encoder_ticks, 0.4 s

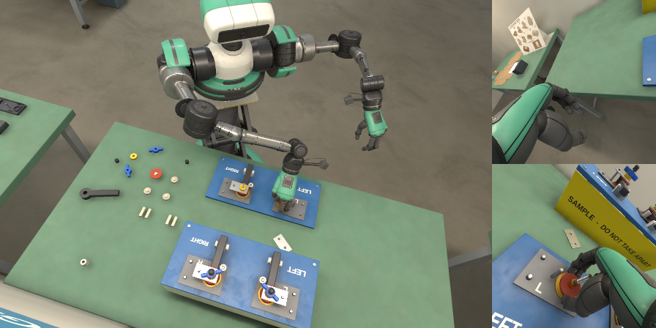R joints 109 -1 -109 73 -112 86 -69, 583 57 38, 3 0 -100, 83 -56 2, 37, tips 15 19 124, 24 71 126, 6 72 125, -10 43 56, -22 42 51. L joints 128 94 -104 118 76 -70 32, 479 399 151, 1 -1 -100, -100 -10 -1, 36, tips 15 -21 125, 24 -72 125, 6 -72 125, -10 -40 66, -21 -39 59. Torso joints 206. Base. Camera 920 -288 990, -47 23 -85, 32 95 8
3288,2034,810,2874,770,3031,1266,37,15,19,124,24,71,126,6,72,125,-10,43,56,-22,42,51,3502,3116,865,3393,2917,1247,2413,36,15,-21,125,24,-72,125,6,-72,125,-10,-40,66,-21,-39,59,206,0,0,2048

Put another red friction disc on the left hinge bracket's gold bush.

3285,2032,807,2872,767,3028,1268,22,16,28,123,23,66,124,6,68,124,-10,43,55,-21,41,51,3502,3117,865,3393,2917,1247,2412,36,15,-21,125,24,-72,125,6,-72,125,-10,-40,66,-21,-39,59,206,0,0,2048
